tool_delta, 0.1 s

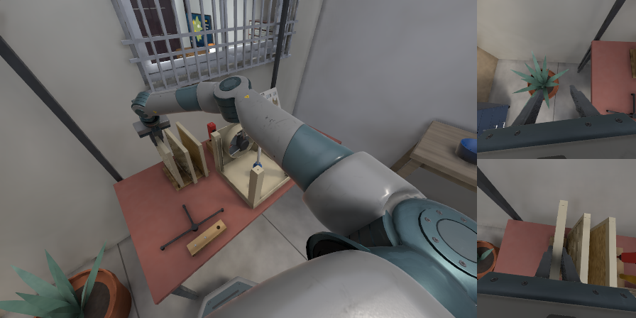R -394 507 605, -27 91 32, 77 0 64, 20. L -618 403 51, -33 91 26, 61 0 80, 69. Base. Camera 776, 0 72 69, 100 0 0

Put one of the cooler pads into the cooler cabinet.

R524500448500500500481 L500500500500500500500 B500500500
